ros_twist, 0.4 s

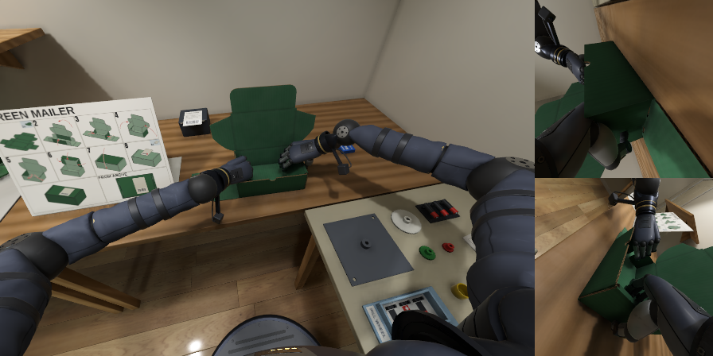R 596 -204 28, 35 5 -94, 10 99 9, 46, tips 15 19 124, 21 79 125, 4 80 125, -12 77 122, -28 79 109. L 621 -10 40, 86 5 -50, -6 100 0, 0, tips 17 -37 107, 20 -50 108, 7 -45 63, -10 -43 56, -22 -42 51. Base. Head -11 47. Camera 126 -15 516, 67 -13 -73, -19 -98 0

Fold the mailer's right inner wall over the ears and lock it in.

right_twist: {linear: {x: 0.006, y: -0.007, z: -0.013}, angular: {x: -0.43, y: -0.05, z: -0.01}}
right_gripper: {position: 0.036}
right_thumb: {thumb_x: 0.001, thumb_y: 0.010, thumb_z: -0.002}
right_index: {index_x: 0.000, index_y: -0.005, index_z: 0.000}
right_middle: {middle_x: 0.000, middle_y: -0.007, middle_z: 0.002}
right_ring: {ring_x: 0.000, ring_y: -0.006, ring_z: 0.000}
right_little: {little_x: 0.000, little_y: -0.006, little_z: 0.000}
left_twist: {linear: {x: 0.000, y: 0.000, z: 0.000}, angular: {x: 0.00, y: 0.00, z: 0.00}}
left_gripper: {position: 0.000}
left_thumb: {thumb_x: 0.000, thumb_y: 0.000, thumb_z: 0.000}
left_index: {index_x: 0.000, index_y: 0.000, index_z: 0.000}
left_middle: {middle_x: 0.000, middle_y: 0.000, middle_z: 0.000}
left_ring: {ring_x: 0.000, ring_y: 0.000, ring_z: 0.000}
left_little: {little_x: 0.000, little_y: 0.000, little_z: 0.000}
cmd_vel: {linear: {x: 0.000, y: 0.000}, angular: {z: 0.000}}
head: {pan: 0.00, tilt: 0.00}
